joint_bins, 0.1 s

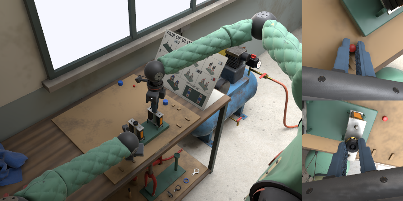R joints 93 44 -105 110 87 -77 42, 728 -170 145, 0 0 -100, 40 -92 0, 19. L joints 86 38 -114 116 -125 46 -136, 688 29 29, 29 -34 -89, -76 -65 0, 12. Torso joints 637. Camera 86 550 1050, 51 -55 -66, -74 -67 -1

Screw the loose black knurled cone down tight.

126 128 129 128 127 128 170 1 127 128 128 127 127 128 128 0 131
